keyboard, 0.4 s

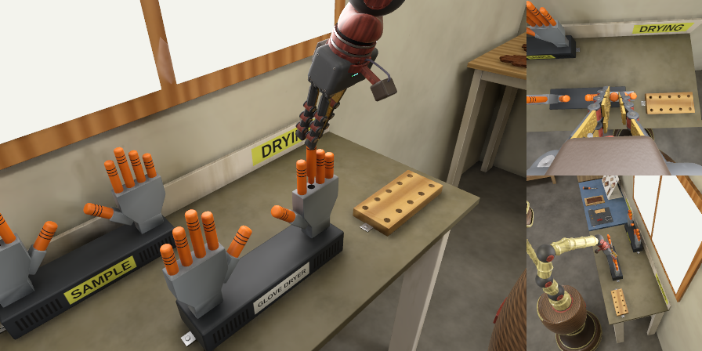R 66 336 607, -26 92 31, 77 0 64, 17. Base. Camera 651, -4 57 82, 100 8 0

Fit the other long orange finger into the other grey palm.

> f11 w1 x7
